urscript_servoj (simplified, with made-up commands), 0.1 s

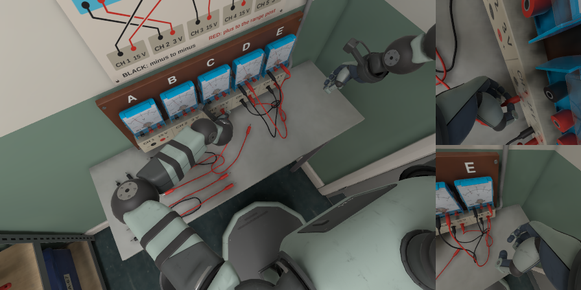R joints 170 40 14 143 40 -2 54, 385 -236 243, 12 56 -82, 53 -74 -42, 12, tips 14 22 91, 14 57 92, 5 36 62, -8 33 56. L joints 72 26 86 96 43 32 83, 536 -17 57, 58 -75 -32, 1 -38 92, 1, tips 12 -29 90, 15 -47 92, 5 -38 53, -8 -36 47. Torso joints 760. Base. Camera 195 201 762, 33 -18 -93, -49 -87 -1
right: servoj([2.9641, 0.6959, 0.2366, 2.5035, 0.7008, -0.0287, 0.9388])
right: rq_move(218)
right: set_thumb([0.014, 0.022, 0.091])
right: set_index([0.014, 0.057, 0.092])
right: set_middle([0.005, 0.036, 0.062])
right: set_ring([-0.008, 0.033, 0.056])
left: servoj([1.2492, 0.4573, 1.4991, 1.6834, 0.7431, 0.5630, 1.4440])
left: rq_move(251)
left: set_thumb([0.012, -0.029, 0.090])
left: set_index([0.015, -0.047, 0.092])
left: set_middle([0.005, -0.038, 0.053])
left: set_ring([-0.008, -0.036, 0.047])
set_torso([0.760])
set_base([0.000, 0.000, 0.0000])

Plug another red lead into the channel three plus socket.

right: servoj([2.9532, 0.6947, 0.2376, 2.4939, 0.6982, -0.0286, 0.9343])
left: servoj([1.2305, 0.4877, 1.5068, 1.6513, 0.6427, 0.5033, 1.3843])
left: rq_move(255)
left: set_thumb([0.017, -0.045, 0.081])
left: set_index([0.020, -0.030, 0.080])
